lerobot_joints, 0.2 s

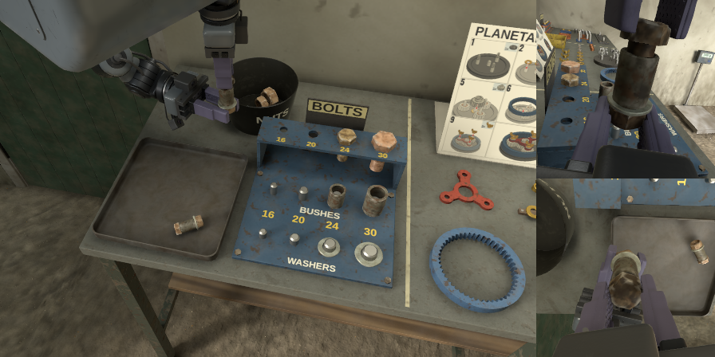R joints 82 -14 -118 99 -66 -11 -111, 255 97 275, 0 0 -100, -74 -68 0, 30. L joints 11 46 -85 80 19 51 29, 256 97 189, 26 -96 0, -96 -26 0, 29. Torso joints 747. Base. Camera -185 -409 804, 46 42 -78, 67 -74 1
{"right_j1.pos": 82.1, "right_j2.pos": -13.6, "right_j3.pos": -117.6, "right_j4.pos": 98.7, "right_j5.pos": -65.6, "right_j6.pos": -11.5, "right_j7.pos": -110.8, "right_grip.pos": 32, "left_j1.pos": 10.9, "left_j2.pos": 45.9, "left_j3.pos": -85.5, "left_j4.pos": 79.6, "left_j5.pos": 18.7, "left_j6.pos": 51.1, "left_j7.pos": 29.0, "left_grip.pos": 31, "t1.pos": 747.0, "forward.pos": 0.0, "left.pos": 0.0, "turn_left.pos": 0.0}

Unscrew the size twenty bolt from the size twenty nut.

{"right_j1.pos": 83.2, "right_j2.pos": -14.1, "right_j3.pos": -118.4, "right_j4.pos": 99.0, "right_j5.pos": -64.5, "right_j6.pos": -10.7, "right_j7.pos": -135.9, "right_grip.pos": 19, "left_j1.pos": 10.9, "left_j2.pos": 45.9, "left_j3.pos": -85.4, "left_j4.pos": 79.6, "left_j5.pos": 18.7, "left_j6.pos": 51.3, "left_j7.pos": 29.2, "left_grip.pos": 0, "t1.pos": 746.9, "forward.pos": -0.2, "left.pos": 0.0, "turn_left.pos": 0.0}
